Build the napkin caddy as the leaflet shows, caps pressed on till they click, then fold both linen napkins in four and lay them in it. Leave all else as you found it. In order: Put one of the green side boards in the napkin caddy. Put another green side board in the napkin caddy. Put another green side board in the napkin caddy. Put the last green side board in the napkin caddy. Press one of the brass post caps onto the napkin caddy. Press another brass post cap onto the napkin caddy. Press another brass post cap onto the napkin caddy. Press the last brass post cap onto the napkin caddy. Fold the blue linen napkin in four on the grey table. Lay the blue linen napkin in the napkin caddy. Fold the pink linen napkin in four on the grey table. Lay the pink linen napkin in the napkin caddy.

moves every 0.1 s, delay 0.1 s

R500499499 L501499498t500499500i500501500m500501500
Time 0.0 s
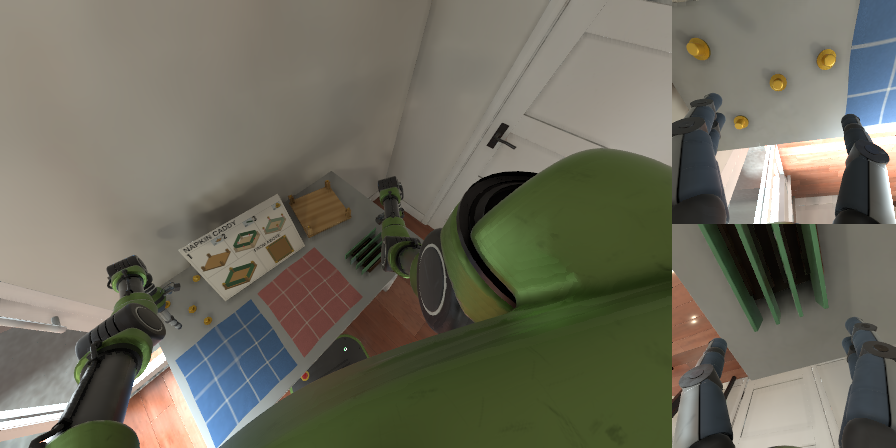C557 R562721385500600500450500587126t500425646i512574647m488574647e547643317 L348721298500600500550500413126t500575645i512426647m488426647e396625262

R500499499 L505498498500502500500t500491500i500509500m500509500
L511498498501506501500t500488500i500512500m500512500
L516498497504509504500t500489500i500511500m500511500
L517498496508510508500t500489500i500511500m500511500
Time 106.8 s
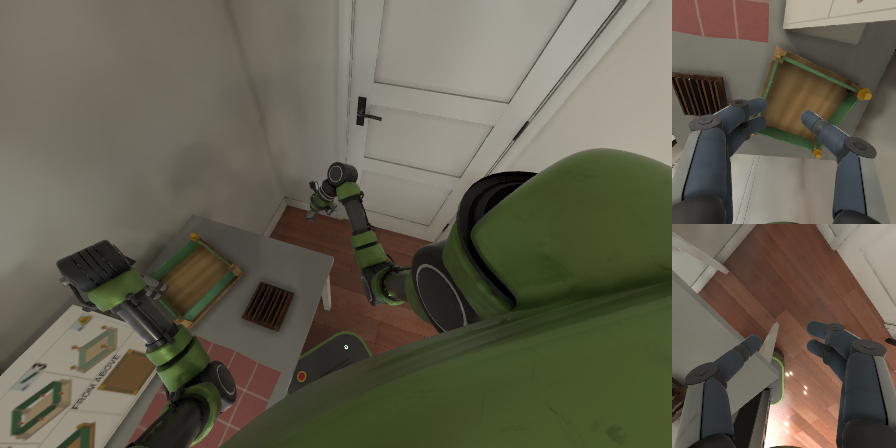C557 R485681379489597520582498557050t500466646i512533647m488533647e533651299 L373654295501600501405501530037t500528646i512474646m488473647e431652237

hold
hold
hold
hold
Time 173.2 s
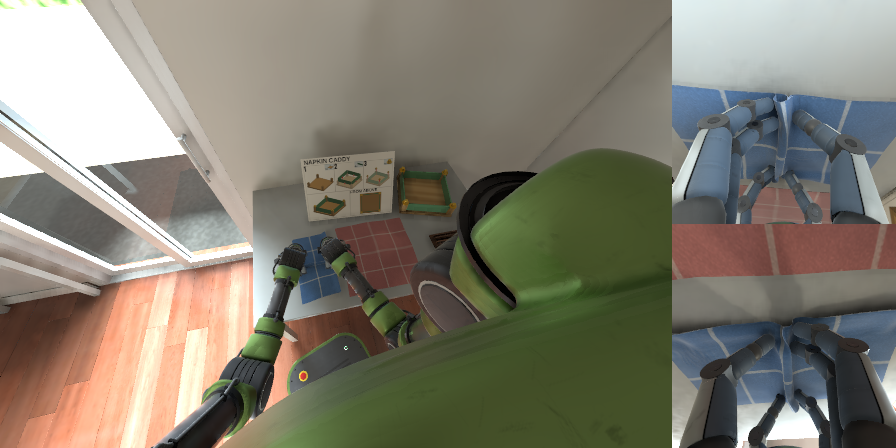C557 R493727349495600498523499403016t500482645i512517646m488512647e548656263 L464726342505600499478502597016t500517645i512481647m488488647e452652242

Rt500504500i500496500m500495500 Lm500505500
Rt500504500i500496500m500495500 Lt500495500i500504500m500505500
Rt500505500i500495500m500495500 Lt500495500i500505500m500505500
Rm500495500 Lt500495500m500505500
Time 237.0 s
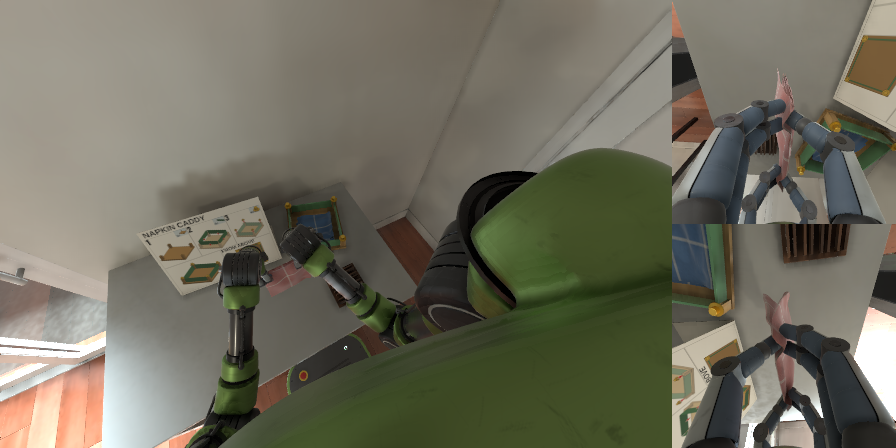C557 R470675328496600497545499411000t500491645i512504646m488503648e545656273 L444675315506600501456502590000t500508645i512493646m488495647e448656223

B536476459
L501498495 B524484472
B509494488
hold
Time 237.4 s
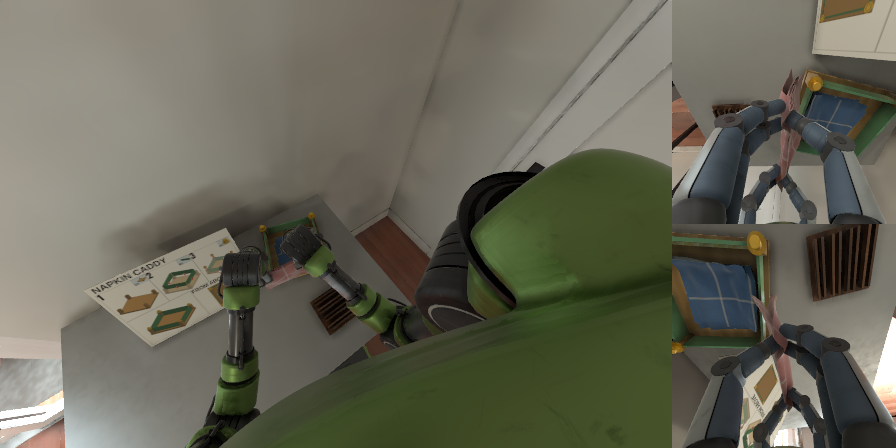C558 R470676324496600495545497411000t500491645i512504646m488503648e545656265 L444676311505600499456503590000t500508645i512493646m488495647e447656215

hold
hold
hold
hold
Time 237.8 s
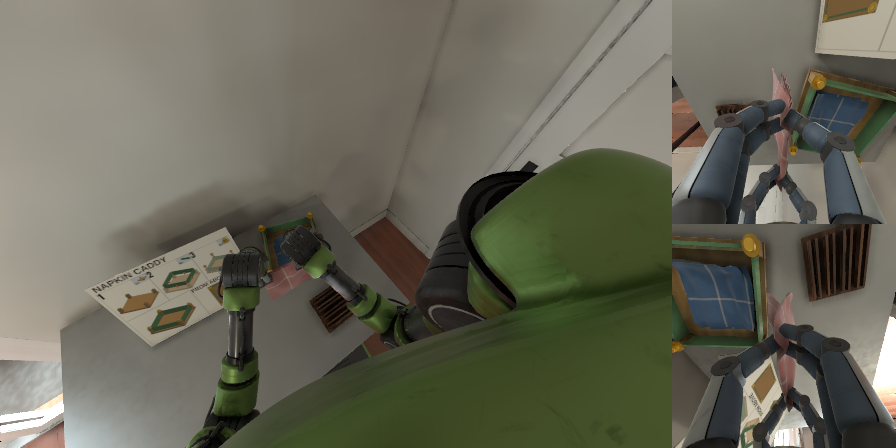C557 R470675327496600497545499411000t500491645i512504646m488503648e545656272 L444675314506600501456502590000t500508645i512493646m488495647e448656221

hold
hold
hold
hold
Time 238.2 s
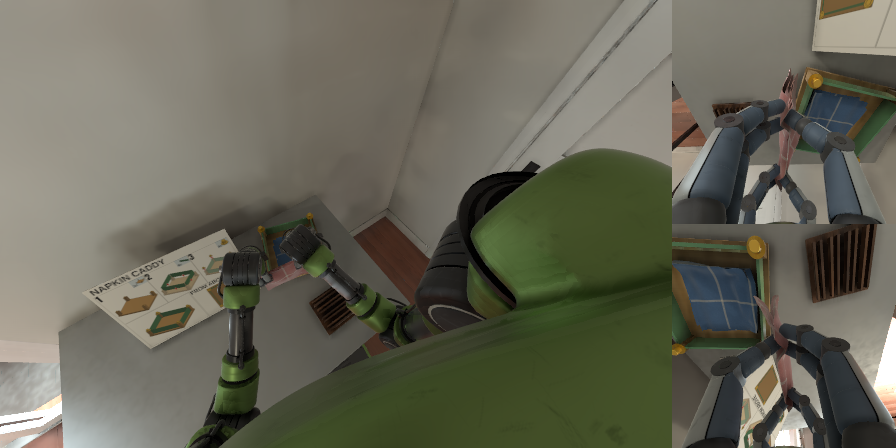C557 R470675326496600496545498411000t500491645i512504646m488503648e545656268 L444675313506600500456502590000t500508645i512493646m488495647e447656218

hold
hold
hold
hold
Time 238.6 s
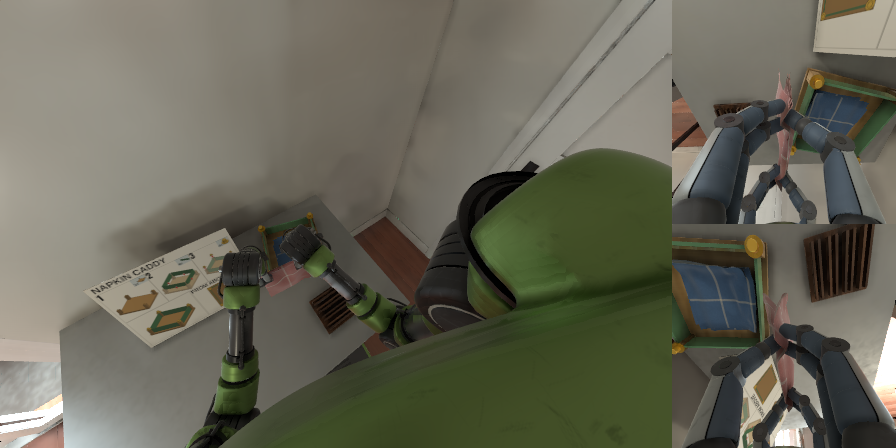C557 R470675326496600496545498411000t500491645i512504646m488503648e545656270 L444675314506600500456502590000t500508645i512493646m488495647e448656220

hold
hold
hold
hold
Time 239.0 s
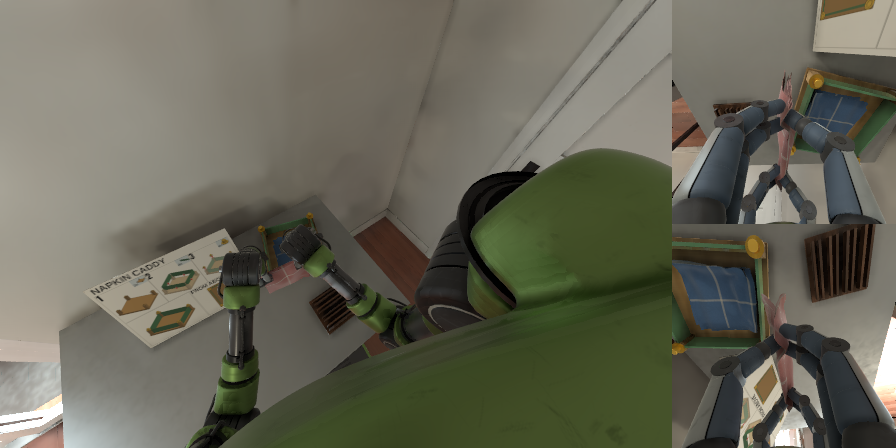C557 R470675326496600496545498411000t500491645i512504646m488503648e545656269 L444675313506600500456502590000t500508645i512493646m488495647e447656219

hold
hold
hold
hold
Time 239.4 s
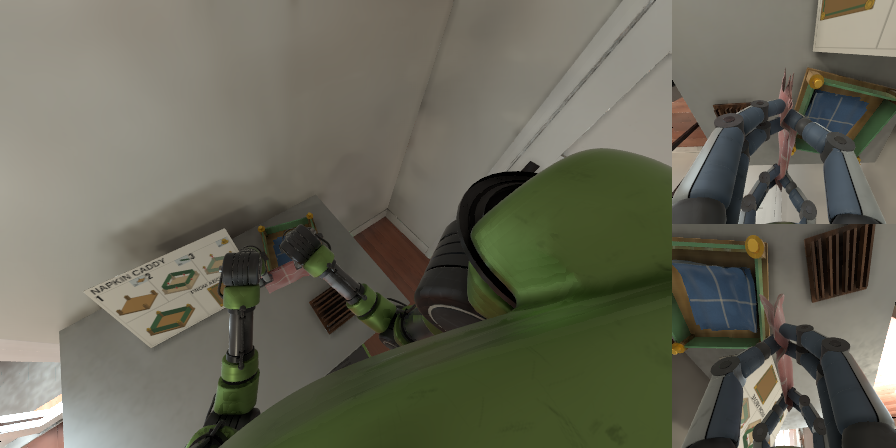C557 R470675326496600496545498411000t500491645i512504646m488503648e545656269 L444675313506600500456502590000t500508645i512493646m488495647e448656219

hold
hold
hold
hold
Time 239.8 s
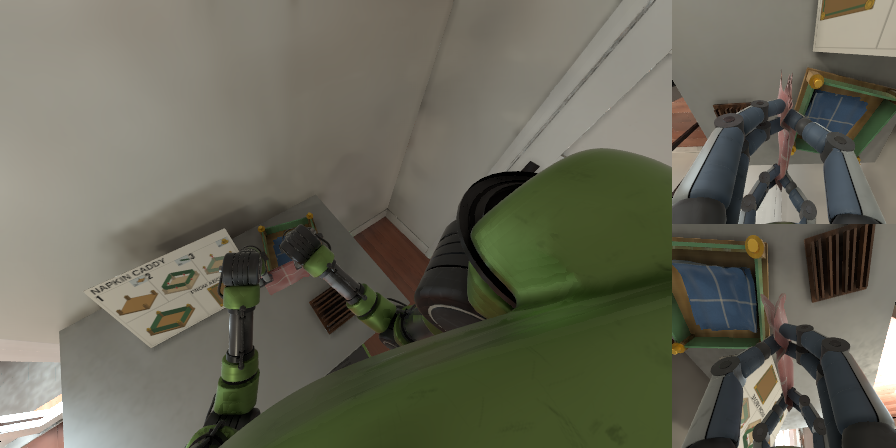C557 R470675326496600496545498411000t500491645i512504646m488503648e545656269 L444675313506600500456502590000t500508645i512493646m488495647e448656219

hold
hold
R502496501 L502496501
R503492504 L503492505
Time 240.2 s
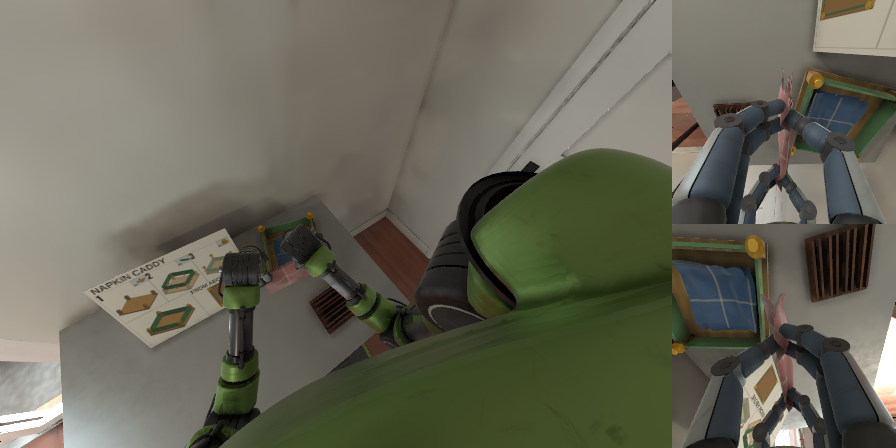C557 R470675326496600496545498411000t500491645i512504646m488503648e545656269 L444675313506600500456502590000t500508645i512493646m488495647e448656219

R506485511500501500500 L505485512500501500500
R508479516500503500500 L507479518500503500500
R509476516500505500500 L507476520500505500500
R508477513500506500500 L505477519500506500500
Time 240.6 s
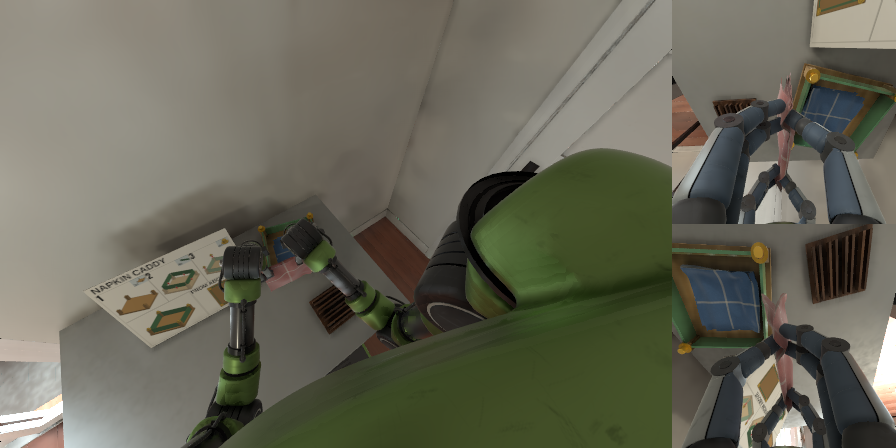C557 R471671329496600496544498410000t500491645i512504646m488503648e543656271 L445671317506600500457502590000t500508645i512493646m488495647e448656225

R506482513500507500500 L503481519500506500500
R504486517501506499500 L501486523500506500500
R502491526501505499500 L500491531500505500500
R500494534500504499500 L499494537501504500500
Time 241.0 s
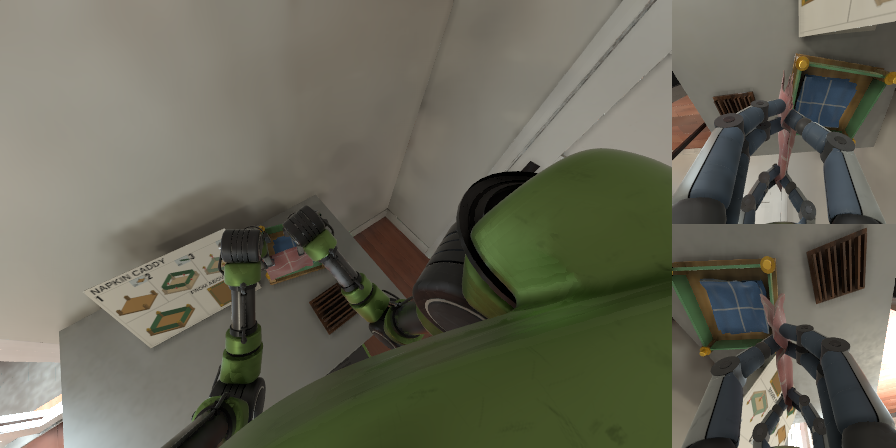C557 R473665335496600496537498407000t500491645i512504646m488503648e538656274 L446665324505600499463503593000t500508645i512493646m488495647e448654234

R500497535500503500500 L498497537
R500499531 L498499532501502500500
R500501521 L499501522
R500502512501501500500 L500502512
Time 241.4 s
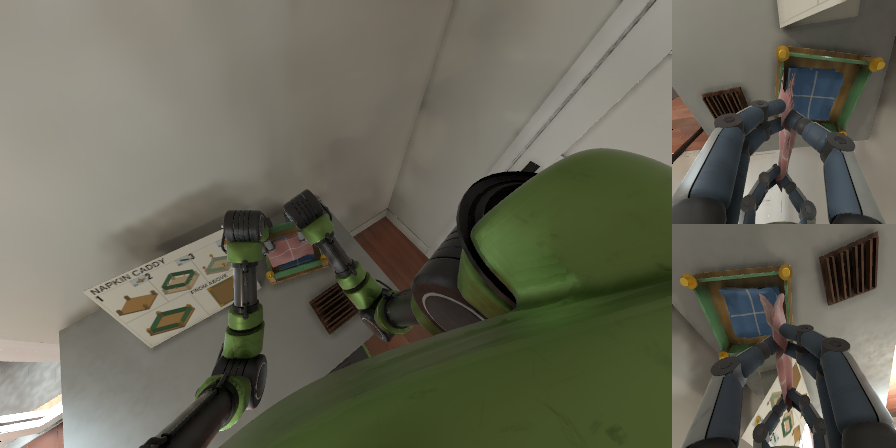C557 R474664346496600496533497406000t500491645i512504646m488503648e533655280 L446664336506600499467502594000t500508645i512493646m488495647e448651245

hold
L500500501
L500500500500500500500
hold
